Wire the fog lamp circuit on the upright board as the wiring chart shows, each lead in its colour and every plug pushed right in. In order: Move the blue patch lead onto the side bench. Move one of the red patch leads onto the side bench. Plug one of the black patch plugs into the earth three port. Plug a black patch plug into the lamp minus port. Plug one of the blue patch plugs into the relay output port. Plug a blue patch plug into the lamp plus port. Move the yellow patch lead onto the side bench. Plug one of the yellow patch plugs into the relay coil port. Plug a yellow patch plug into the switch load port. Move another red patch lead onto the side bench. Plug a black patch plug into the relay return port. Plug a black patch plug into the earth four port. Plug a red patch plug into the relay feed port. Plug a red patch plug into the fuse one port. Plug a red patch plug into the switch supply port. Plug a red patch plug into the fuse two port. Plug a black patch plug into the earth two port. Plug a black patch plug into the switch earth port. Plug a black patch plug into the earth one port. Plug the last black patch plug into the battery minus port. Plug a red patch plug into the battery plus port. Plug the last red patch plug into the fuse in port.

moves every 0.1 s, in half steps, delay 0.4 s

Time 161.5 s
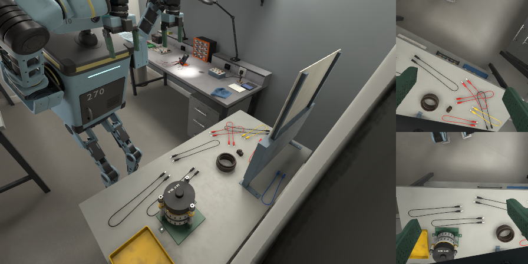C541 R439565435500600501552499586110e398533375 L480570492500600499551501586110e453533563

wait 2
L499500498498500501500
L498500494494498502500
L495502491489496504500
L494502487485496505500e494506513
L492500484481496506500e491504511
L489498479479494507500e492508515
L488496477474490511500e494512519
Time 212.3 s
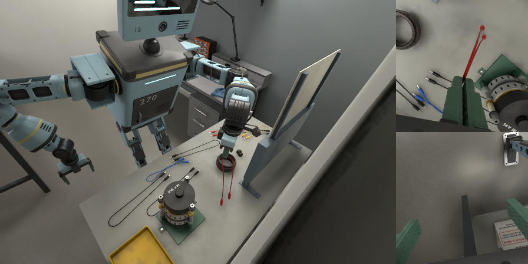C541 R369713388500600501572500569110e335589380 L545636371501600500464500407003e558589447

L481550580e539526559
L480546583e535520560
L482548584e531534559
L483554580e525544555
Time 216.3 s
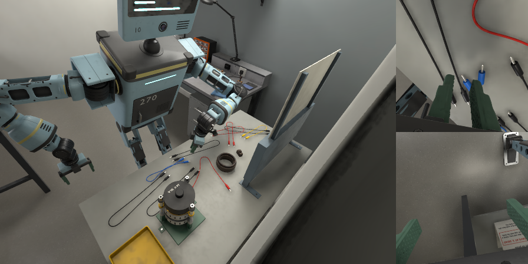C541 R369713388500600501572500569110e335589380 L512686424473596499506500400022e574627486

L450502496494470519500e488528521
L451504498493470517500e486530522
L455508498493474517500
L468524498494482513500
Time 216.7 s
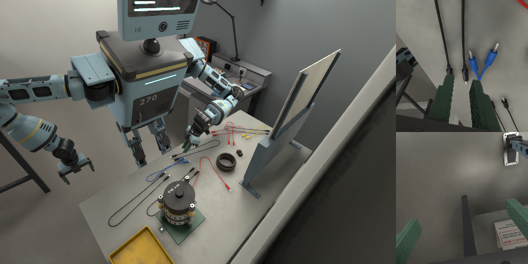C541 R369713388500600501572500569110e335589380 L501686423460591488530500404022e571634490

L484534497496488506500
L493526498
hold
hold
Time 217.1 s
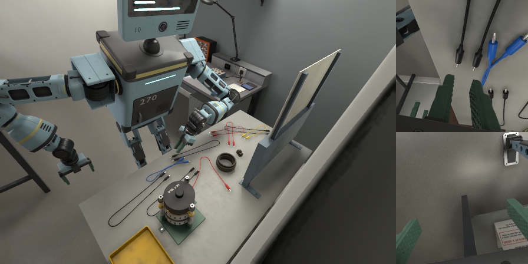C541 R369713388500600501572500569110e335589380 L490688423452584474549501413022e568640494

L501496502
L508486510498498501500
L513478519498496501500
L512496517
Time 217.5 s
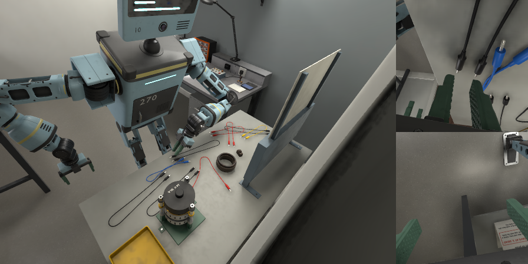C541 R369713388500600501572500569110e335589380 L489692422452583472552501415022e566644497

L507516508500498500500
L503518503
hold
hold
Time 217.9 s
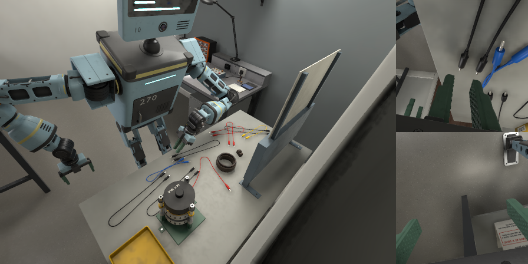C541 R369713388500600501572500569110e335589380 L491689425453583470553500415022e567643500

hold
L499510503
L499520503500498500500
L501528502
L500528500
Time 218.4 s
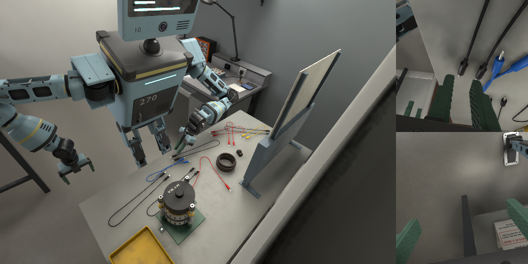C541 R369713388500600501572500569110e335589380 L491692426453583470554500416022e567643502

L500524500
L500518500
L502510499
L500504500
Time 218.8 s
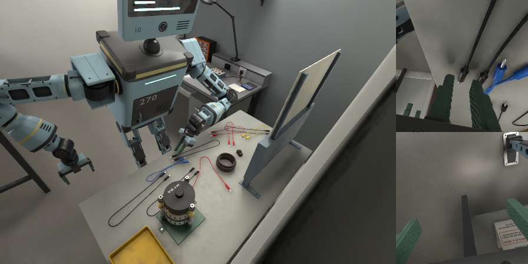C541 R369713388500600501572500569110e335589380 L491696426453583469555500416022e566645503

hold
L500500500500500500478
hold
hold
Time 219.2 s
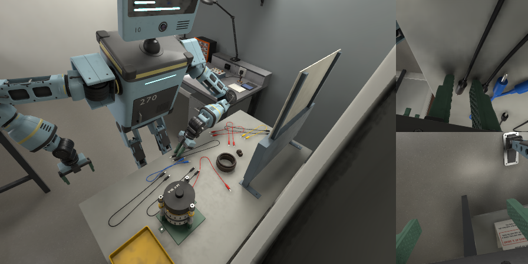C541 R369713388500600501572500569110e335589380 L491700426453583469555500416022e565646503

hold
hold
hold
hold
L500500500
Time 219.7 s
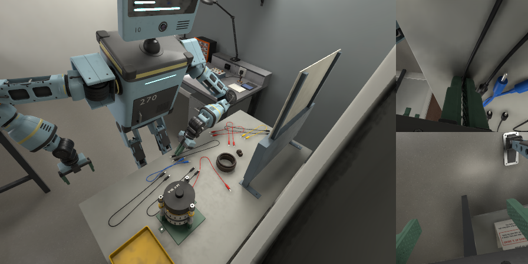C541 R369713388500600501572500569110e335589380 L491699426453583469555500416002e565646503

hold
hold
hold
L500502500500500500515
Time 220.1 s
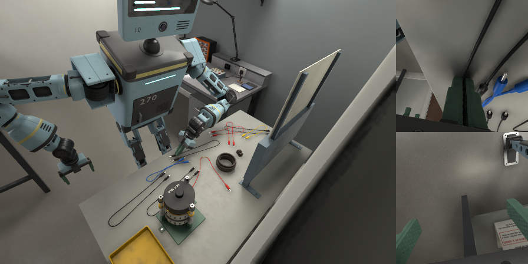C541 R369713388500600501572500569110e335589380 L491699426453583469555500416002e565646503

hold
hold
hold
L500496500
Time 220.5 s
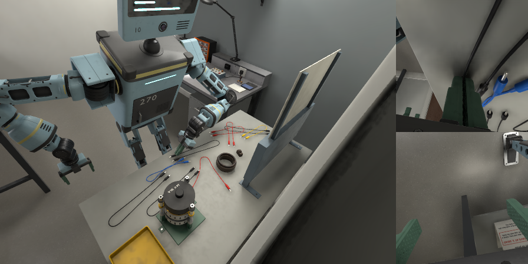C541 R369713388500600501572500569110e335589380 L491699426453583469555500416002e565646503

L500484500
L499472498500500500505
L499470498
L498474501
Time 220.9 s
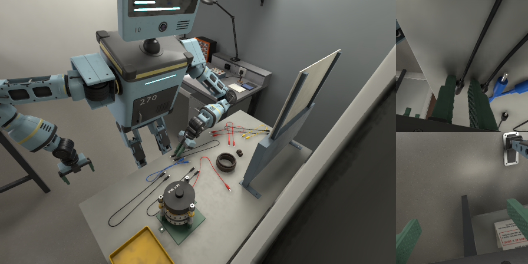C541 R369713388500600501572500569110e335589380 L491699426453583469555500416017e565646503

L501486502
L500494500
hold
hold
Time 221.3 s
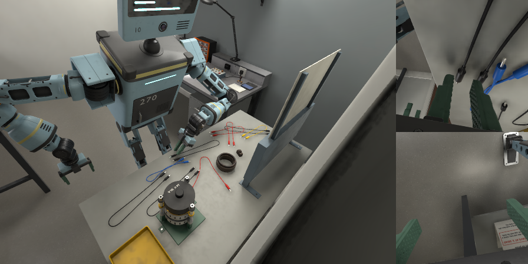C541 R369713388500600501572500569110e335589380 L491694426453583469555500416022e566645503

L490486491500502500500
L482476485500506500500
L485492486
L493516492
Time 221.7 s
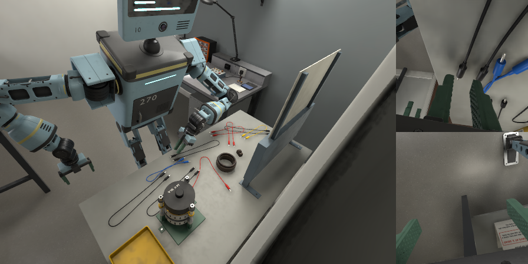C541 R369713388500600501572500569110e335589380 L491693426453583469555500416022e566644502

L497518499
hold
hold
hold
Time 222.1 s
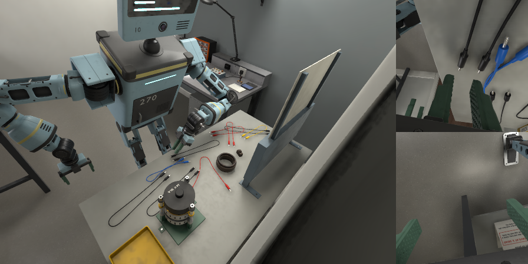C541 R369713388500600501572500569110e335589380 L488691423452583471552500415022e566644498

L504510507499498498496
L509520514501496497500
L506524513
L504522505
L500514500
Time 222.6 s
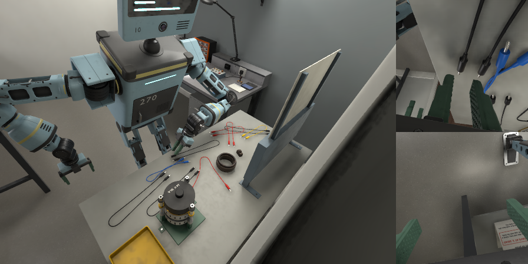C541 R369713388500600501572500569110e335589380 L488692423452583471552500415022e565645498

L499506498500500500509
L503502495
L504502494
L504502494
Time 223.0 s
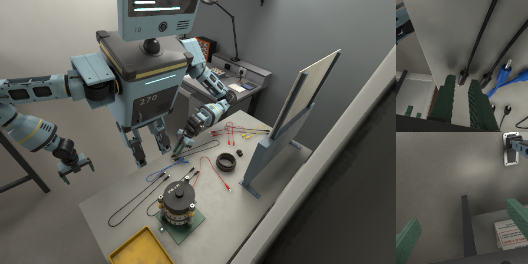C541 R369713388500600501572500569110e335589380 L490697426453583470554500416018e565646501

L501504497500500500494
L499504503
L496504506
L497506505
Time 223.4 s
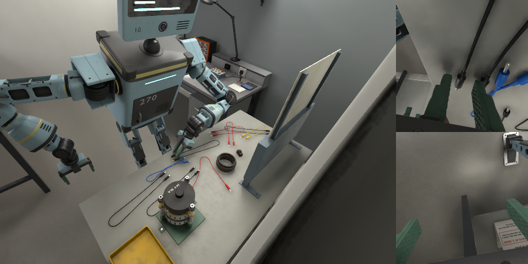C541 R369713388500600501572500569110e335589380 L490698425453583470554500416027e564646501

L501510502
L502508499
hold
hold
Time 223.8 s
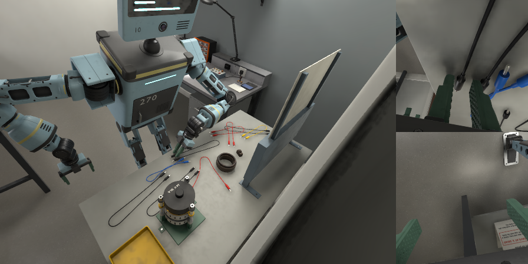C541 R369713388500600501572500569110e335589380 L490699425453583470554500416021e564647501

L500500500498500501479
hold
hold
hold
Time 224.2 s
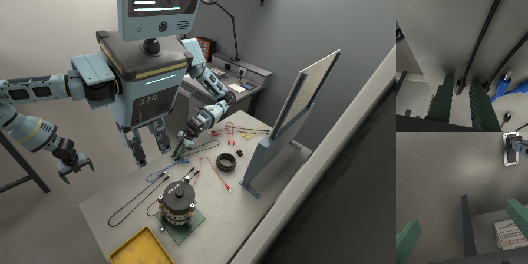C541 R369713388500600501572500569110e335589380 L490700425453583470554500416021e564647501

hold
hold
hold
L500500500
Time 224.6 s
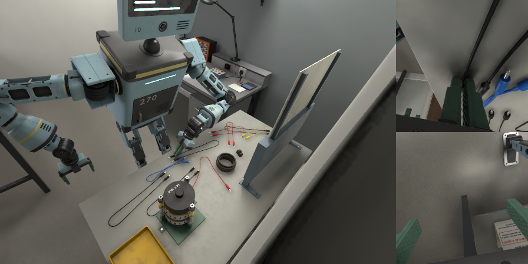C541 R369713388500600501572500569110e335589380 L490699425453583469554499416002e564647502

hold
hold
hold
L500500500
hold
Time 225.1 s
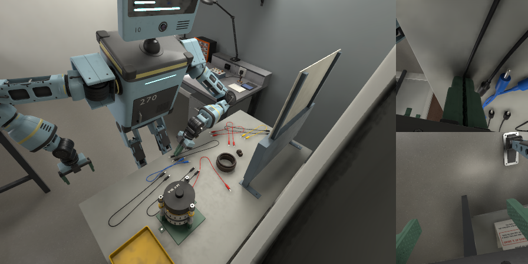C541 R369713388500600501572500569110e335589380 L490699425453583469554499416002e564647502

hold
hold
L500500500500500500515
hold
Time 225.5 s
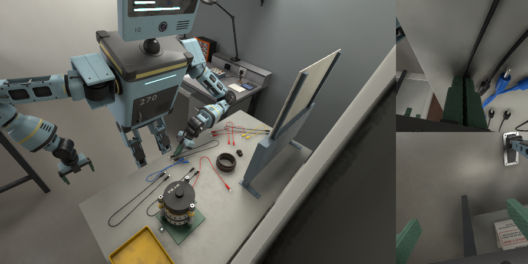C541 R369713388500600501572500569110e335589380 L490699425453583469554499416002e564647502

hold
hold
hold
L500490500
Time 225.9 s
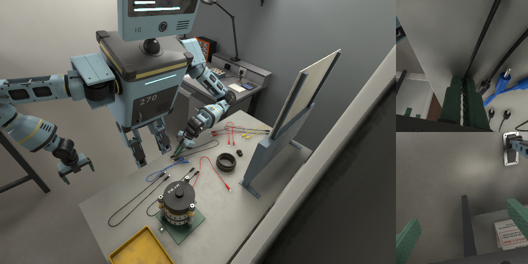C541 R369713388500600501572500569110e335589380 L490699425453583470554499416012e564647502

L500478500502500499505
L500472500
L498472501500500500500
L498482501
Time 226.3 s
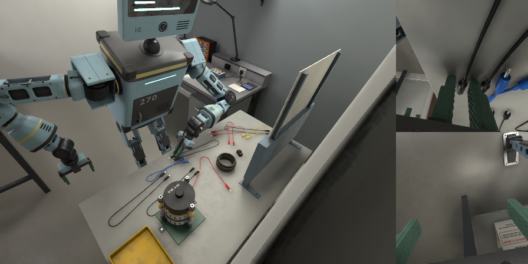C541 R369713388500600501572500569110e335589380 L490699425453583470554500416017e564647502

hold
hold
L492492490500498500500
L483486480501496502500
